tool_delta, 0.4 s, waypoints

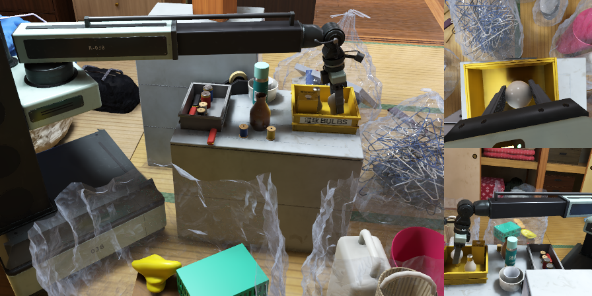R 393 821 1365, 21 98 1, 5 0 -100, 55. Camera 1343, 0 59 81, 100 0 0

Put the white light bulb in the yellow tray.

R500500500500500500517
